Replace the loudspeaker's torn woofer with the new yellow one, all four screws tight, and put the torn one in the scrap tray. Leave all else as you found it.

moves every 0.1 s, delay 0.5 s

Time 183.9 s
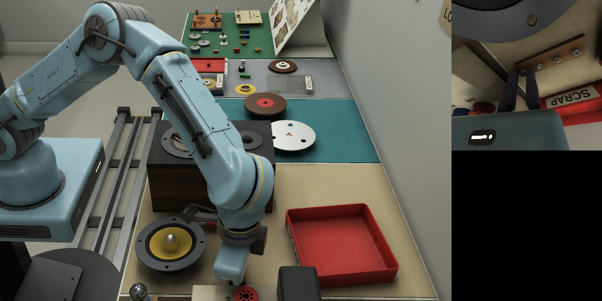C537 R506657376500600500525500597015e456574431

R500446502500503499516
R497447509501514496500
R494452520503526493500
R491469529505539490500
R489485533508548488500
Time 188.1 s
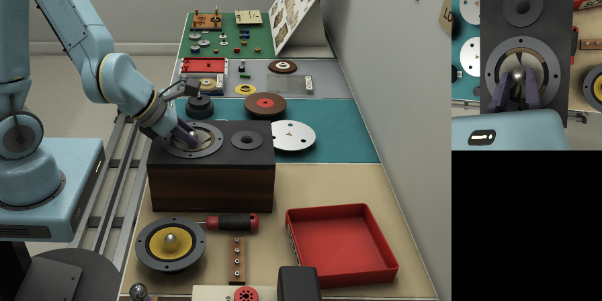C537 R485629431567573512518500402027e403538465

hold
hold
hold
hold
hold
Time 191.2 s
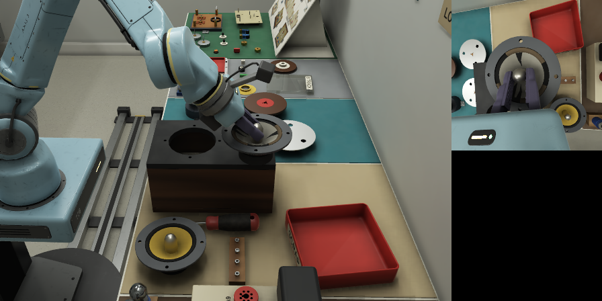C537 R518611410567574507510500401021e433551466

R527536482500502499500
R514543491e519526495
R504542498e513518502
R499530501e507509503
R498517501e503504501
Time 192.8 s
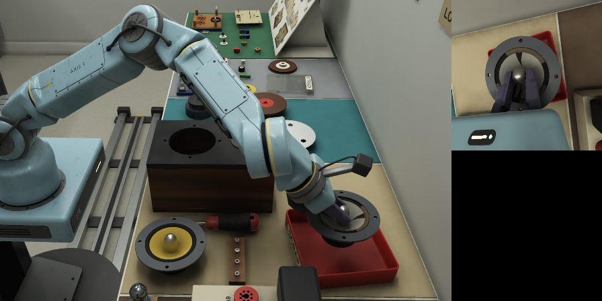C537 R551636387568573502502500400021e466583448

R500504500
R500504500
R499504500
R499504500
R499504500
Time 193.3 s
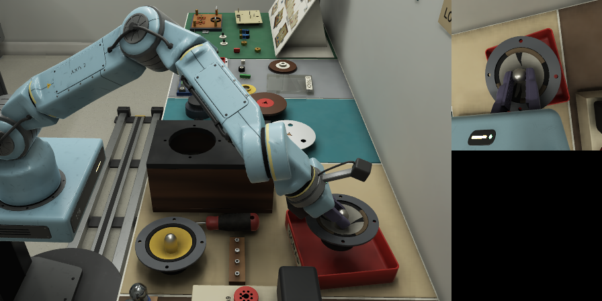C537 R551639387568573502502500400021e467583449

R500505500
R499504500
R499504500
R499504500
R500504500
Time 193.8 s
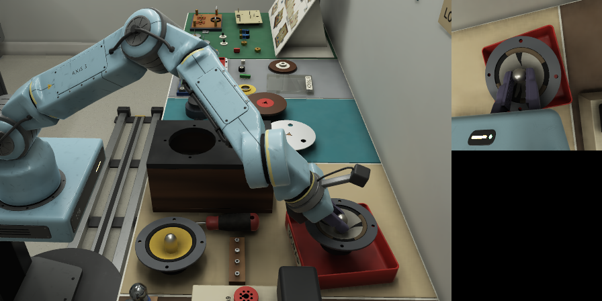C537 R551642387568573501502500400021e468584448

R500503500
R499502500
R499502500
R500502500
R500502500
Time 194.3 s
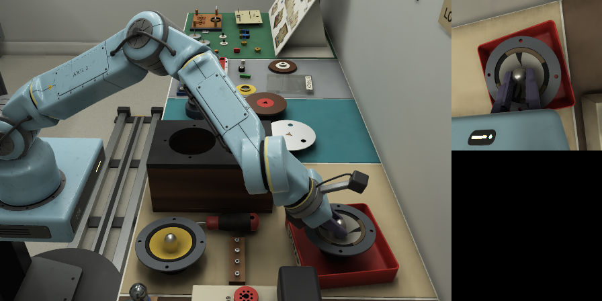C537 R551645387568573502502500400021e468586448

R499502500
R499503500
R500499500
hold
hold
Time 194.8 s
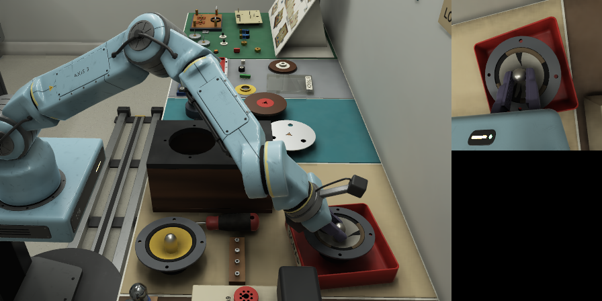C537 R551647387568573502502500400021e469586448

hold
hold
hold
R500500501500500500510
R500500501500500500506
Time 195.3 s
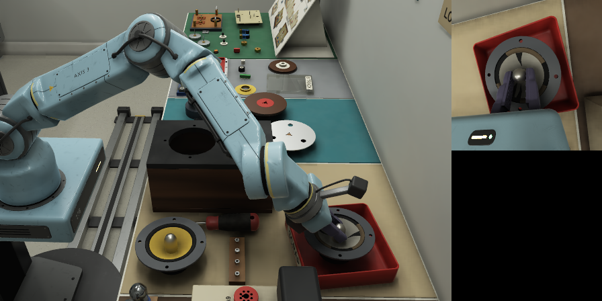C537 R551647387568573502502500400021e469586448

hold
hold
hold
hold
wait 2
R500500499
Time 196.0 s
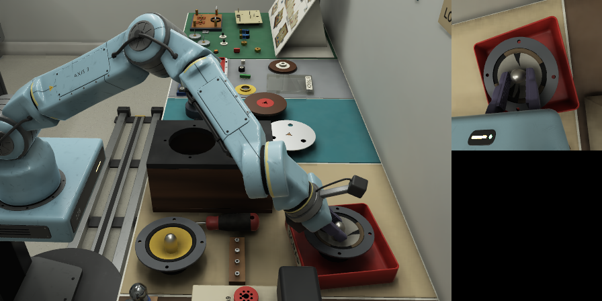C537 R551647387568573502502500400027e469586448

hold
R499500499
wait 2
R498495499
R494488498
R488476497
R481469498500500500504
R466476498
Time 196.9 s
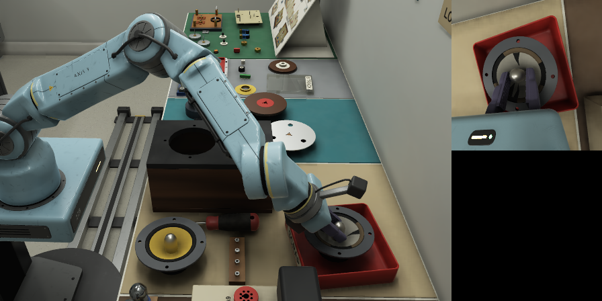C537 R551647387568573502502500400027e469586448

R452489497500499501500
R445498496e475470503
R444502496500499502500e476474502
R444503496
R444502495
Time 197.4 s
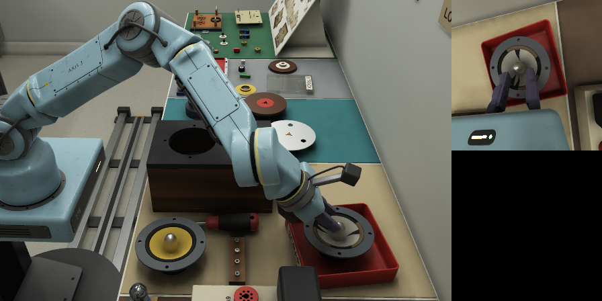C537 R546638386568573501502500400030e464580448

R443503496500500501500
R443504496500499502500
R443503495
R444503495
R447503495500500501500
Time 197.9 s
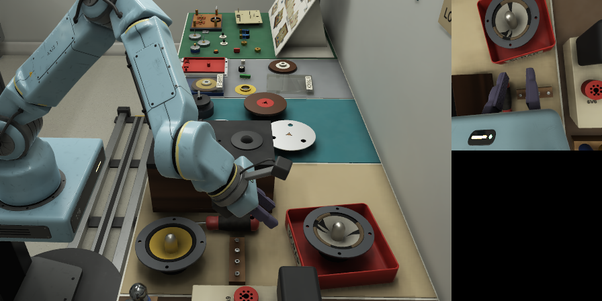C537 R518636384567574502504500400031e451564449

R455503496500499502500e482490493
R467502498
R479501498
R491500499
R497500499
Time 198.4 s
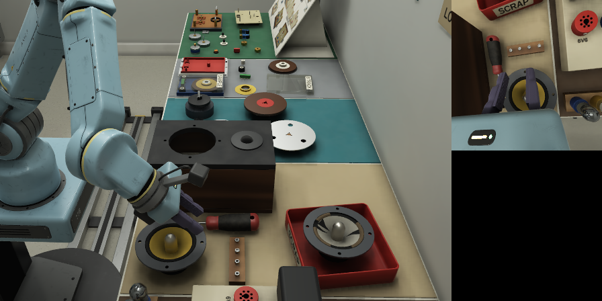C537 R487637382566575502504499400031e435552445

hold
hold
hold
hold
hold
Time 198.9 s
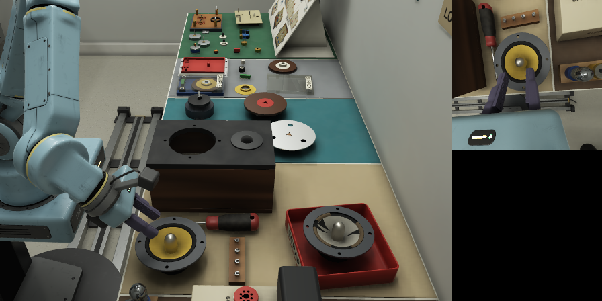C537 R472638381565576503505499400031e428549442

R503505500
R506510501
R510515501501500500500
R511518501501501500500
R512518501
R510513502500500500496
R506508502
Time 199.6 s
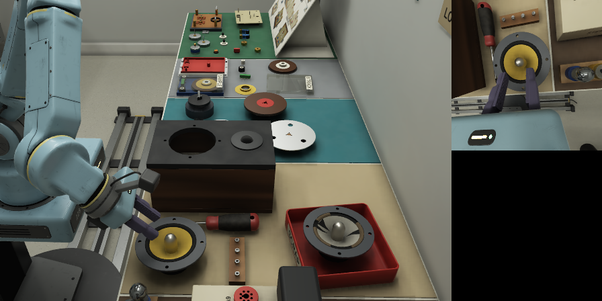C537 R472640381565576503505499400031e429549442

R504505503
R502502503
hold
hold
R500500500500500500472
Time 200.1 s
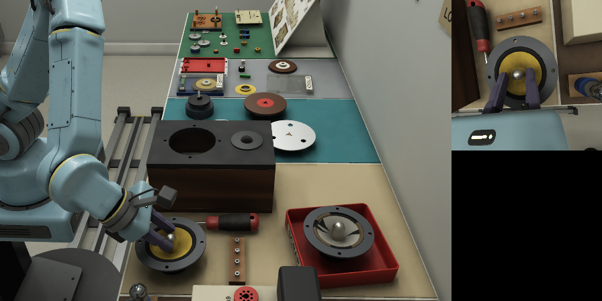C537 R478648381565576503505500400028e437554440

hold
hold
hold
hold
hold
hold
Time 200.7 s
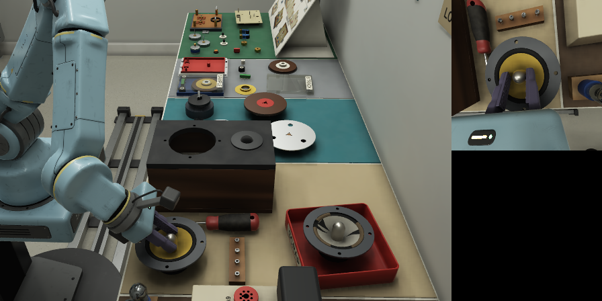C537 R478648382565576503505500400025e438555440

hold
R500493500
R500484500
R500468500
R500456499
R499448500
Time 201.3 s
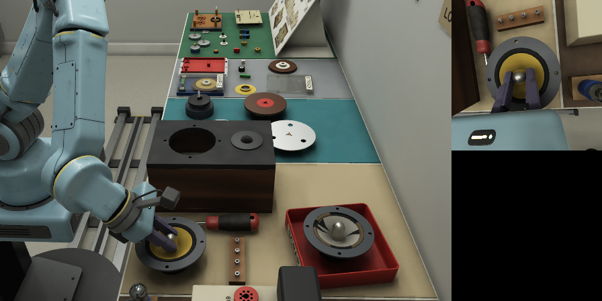C537 R478648382565576503504500400021e438555440

R500448500
R501448502
R501451507
R503464526e457484513
R506481545500500499500e445483510
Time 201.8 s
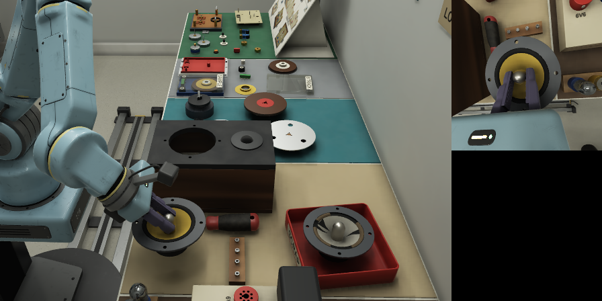C537 R478634382565576503505500400021e430549444

R508493557e443486505
R508497559e447491499
R508500560
R507500560
R506500554
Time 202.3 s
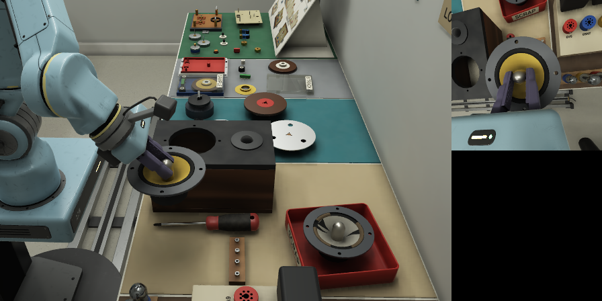C537 R479611390565576503505500400021e411540451

R506502545501500499500
R504507527
R501511512
R499507502500500500500
R499502500
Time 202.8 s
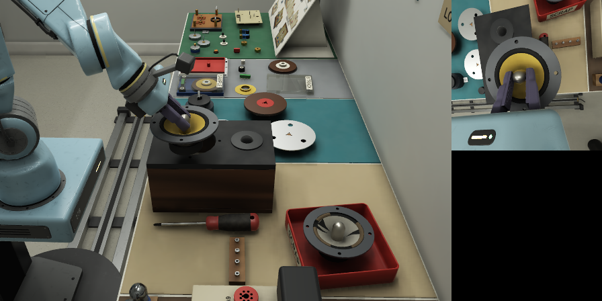C537 R484611421565576503505500400021e386536451

hold
hold
R500504500
R500510500
R500516500
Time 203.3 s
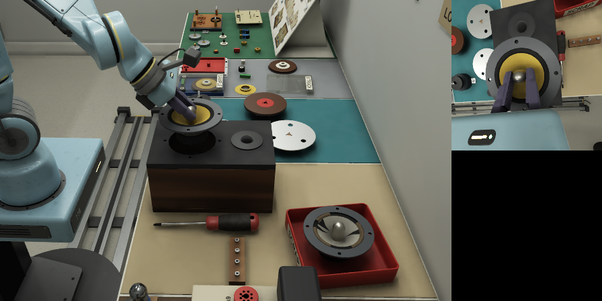C537 R485615431565576503505500400021e384536451

R499518499
R499516500
R499511500
R499508499
R499507499
R499504500
